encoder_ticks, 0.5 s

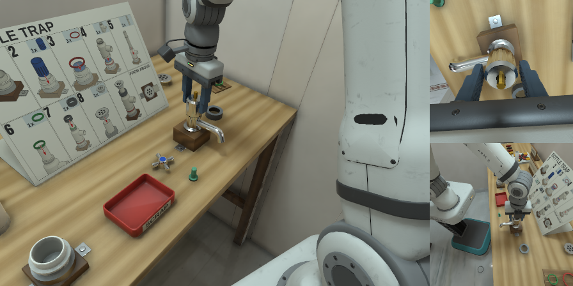R joints 6 26 109 0 46 -110, 557 -53 940, 0 0 -100, 97 23 0, 48. Torso joints 482. Camera 51 268 1332, 59 -47 -65, -53 -84 12
2118,2342,3283,2050,2566,798,48,482

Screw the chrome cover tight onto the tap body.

2118,2342,3283,2050,2567,804,31,482
